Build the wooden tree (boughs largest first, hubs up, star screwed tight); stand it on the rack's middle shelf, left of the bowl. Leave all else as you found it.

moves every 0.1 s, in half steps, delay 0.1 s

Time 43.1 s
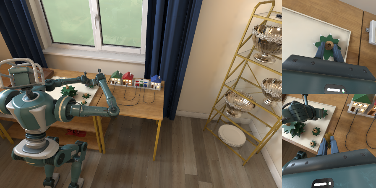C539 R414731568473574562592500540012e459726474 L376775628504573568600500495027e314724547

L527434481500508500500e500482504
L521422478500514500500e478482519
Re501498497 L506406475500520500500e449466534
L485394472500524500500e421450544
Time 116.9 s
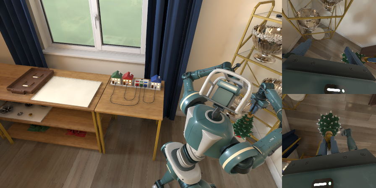C539 R706709465500600500521500402012e695664391 L699691525567573512519499402110e605694546

B530485498
B526487499
B522489499
B518491499
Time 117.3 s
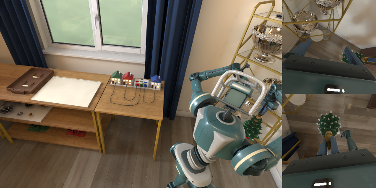C539 R720709462500600500520500402012e710664388 L713691523567573512518499402110e621694544

B514493499
B509496499
hold
B504502505
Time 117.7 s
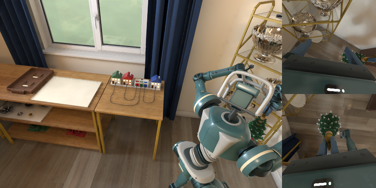C539 R726709461500600500520500402012e716664387 L719691521567573511518499402110e628694543

B511506515
B522513528
B531519541
B539525553
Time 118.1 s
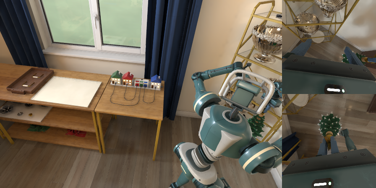C539 R727709471500600500526500403012e721664394 L717691531566573515523499403110e626694546

B545529562
B551534570
B555537575
B557538577
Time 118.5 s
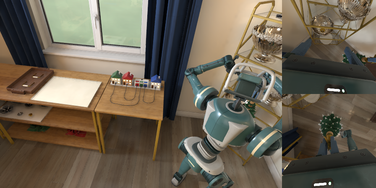C539 R728709508500600500543500410012e735664429 L706691566562573527541499409110e615694562

B558539580
B556538579
B554537576
B550533569
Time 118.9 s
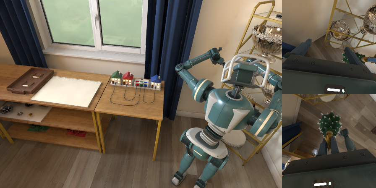C539 R719709554500600500563500422012e744664477 L685691604555573541561499421110e597695580

B545529561
B539525553
B530519542
B522514531
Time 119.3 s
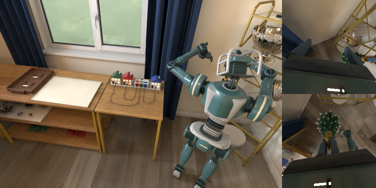C539 R706709585500600500575500434012e743664517 L664691629547573549573499432110e580695591

B512507517
hold
hold
hold
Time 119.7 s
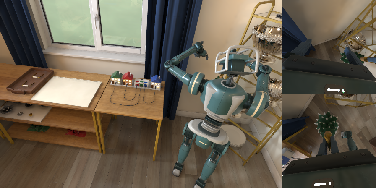C539 R701709593500600500578500437012e741664529 L657691635545573551576499435110e574695593

hold
hold
hold
hold
R513494505510500493500
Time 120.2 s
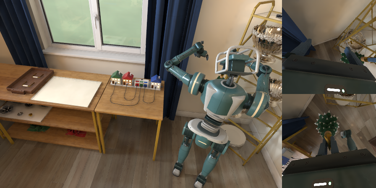C539 R701709592500600500578500437012e741664529 L657691634545573551576499435110e574695593

R529492511519500485500
R545488513528502479500
R555486510532502474500
R563486504537502470500
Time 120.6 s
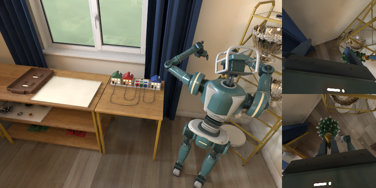C539 R707708594509599511578500437012e744662526 L657691634545573551576499435110e574695593

R566484501537500470500
R566484496535500471500
R567484494535502471500
R567484492537502470500
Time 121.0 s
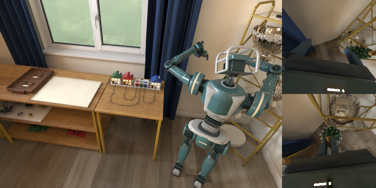C539 R720706595529589535577500436012e753656517 L657691634545573551576499435110e574695593

R566482495535502471500
R563482498534500469500
R561482503536502468500
R555482510536502468500
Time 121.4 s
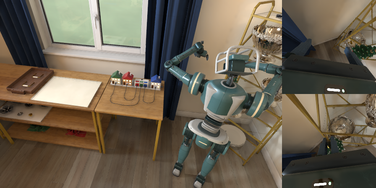C539 R734704594547569555576500435012e759653509 L657691634545573551576499435110e574695593

R551482516537502470500
R547484522534500469500
R545486526534500469500
R543486527536502468500
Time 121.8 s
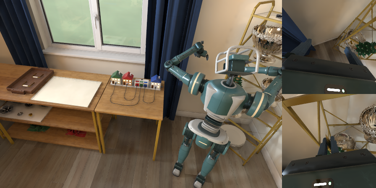C539 R746701597559542569576500434012e762654507 L657691634545573551576499435110e574695593

R540484526536502468500
R540484526533500470500
R543486527528500474500
R546490530517500484500
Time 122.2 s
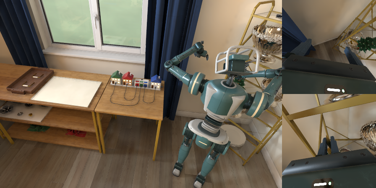C539 R755699602566511574575500434012e762658511 L657691634545573551576499435110e574695593

R552492532507500492500
R557494534
R556496532e505506498
R554496533e501504502
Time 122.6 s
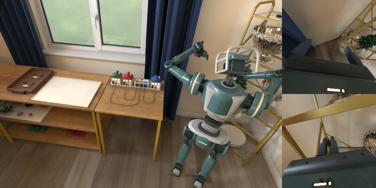C539 R766699609567500575575500433012e763662511 L657691634545573551576499435110e574694593

R554494533e495500504
R554494533e493500508
R554494533e493502510
R552496532e492504512
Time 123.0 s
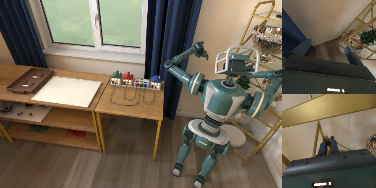C539 R777699616566500575575500434012e763663512 L657691634545573551576499435110e574695593

R547496527e492506512
R536498521e495508509
R524496513e498506505
R510496507e497502503
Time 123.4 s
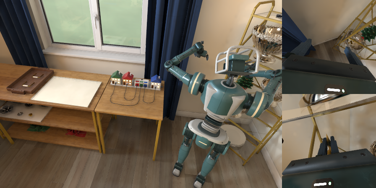C539 R787699622566500575575500434012e761664515 L658691634545573551576499435110e574695593

R503494501
hold
hold
hold
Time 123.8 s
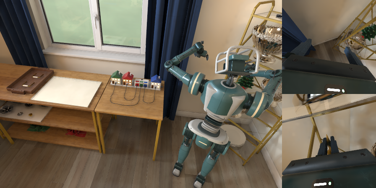C539 R789699623566500575575500434012e761665515 L658691634545573551576499435110e574695593

hold
hold
R499494498
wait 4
R499500498
R499506498e497500503
R499510498e494500507
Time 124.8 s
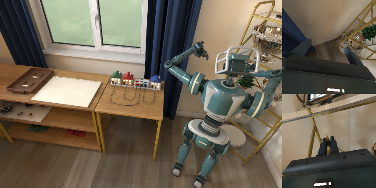C539 R789698623566500575575500434012e761664515 L658691634545573551576499435110e574695593

R497508499e493498508
R497506499e494498505
R497506499e495500504
R500508500e494500505
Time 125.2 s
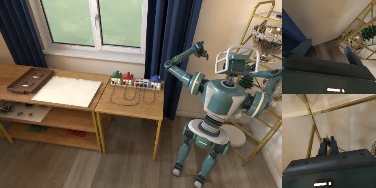C539 R789701623566500575575500434012e760664516 L658691634545573551576499435110e574694593

R500508500e493500508
R499508498e495500504
R499508498e494500505
R499514498e494502507
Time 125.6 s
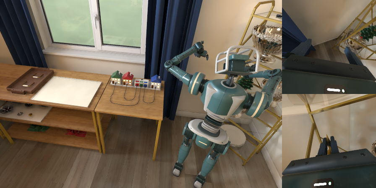C539 R789703623566500575575500434012e759665517 L657691634545573551576499435110e574694593

R498498501e502500499
hold
hold
hold
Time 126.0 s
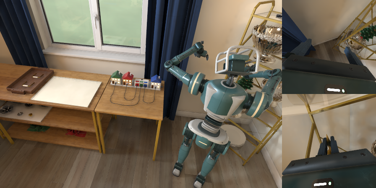C539 R789703623567500575575500433012e759665517 L658691634545573551576499435110e574695593

hold
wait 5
R500500500500500500533
hold
hold
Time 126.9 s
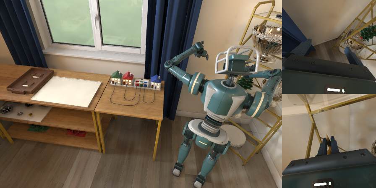C539 R789703623567500575575500433017e759665517 L657691634545573551576499435110e574695593

hold
hold
hold
R496500495
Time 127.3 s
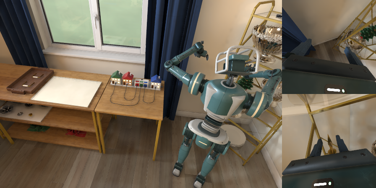C539 R789703623566500575575500434045e759665517 L657691634545573551576499435110e574695593

R485500481
R472500467
R463500457
R459500453
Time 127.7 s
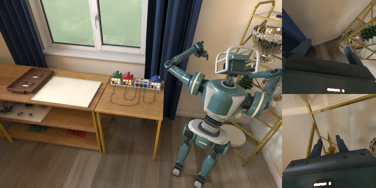C539 R786703619566500575575500434045e760662515 L657691634545573551576499435110e574695593

R455500448
R450500442
R440502430
R432502421e494470483
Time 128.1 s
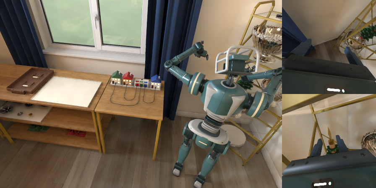C539 R776703608566500575575500434045e761657511 L657691634545573551576499435110e574695593

R428502418e490472487
R426502419e490478492
R427504417501500502500e488484497
R432502423
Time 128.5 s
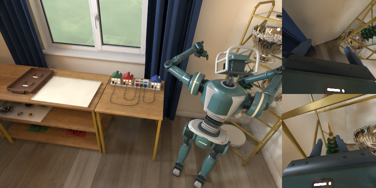C539 R761704592566500575575499434045e759652508 L657691634545573551576499435110e574695593

R446502439
R462502460
R482502480
hold
